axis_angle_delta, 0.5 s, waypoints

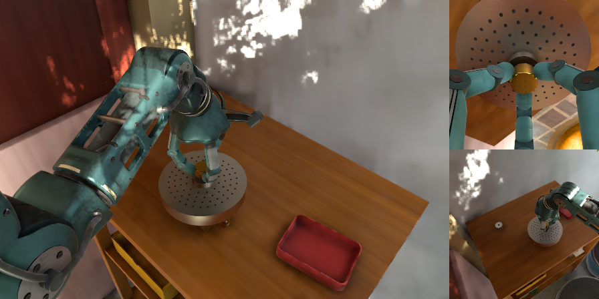R 474 103 120, 0 0 -100, -99 -10 0, 24, tips 0 -21 152, 18 10 152, -17 10 152. Camera 152 -213 583, 57 46 -68, 64 -77 0

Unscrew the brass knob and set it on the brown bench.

position: 4.2 2.1 3.7; gripper: 1.0; thumb: 0.0 1.1 -0.5; index: -1.4 -0.9 -0.8; middle: 1.5 -0.8 -0.7
